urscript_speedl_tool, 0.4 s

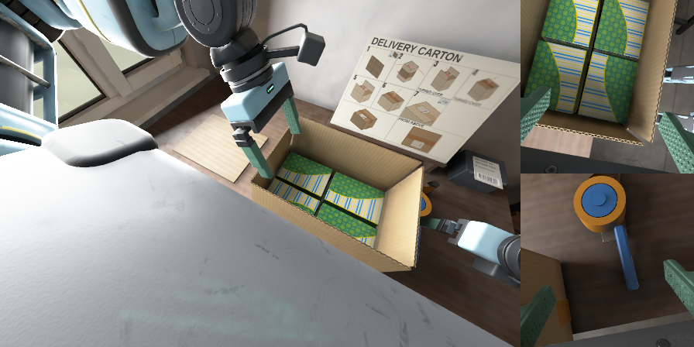R 405 374 83, 26 87 43, 86 0 -52, 110. L 39 243 212, 40 88 -23, -51 1 -86, 110. Base. Head 31 57. Camera 576, 0 84 54, 100 0 0

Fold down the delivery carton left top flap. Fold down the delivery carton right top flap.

speedl(in_tool([0.043, -0.039, -0.086, 0.01, -0.16, -0.02]), a=5) # right
rq_move(0) # right
speedl(in_tool([-0.053, -0.001, -0.016, -0.01, 0.01, -0.01]), a=5) # left
rq_move(88) # left
set_base([0.000, 0.000, 0.000])
set_head([0.00, 0.00])
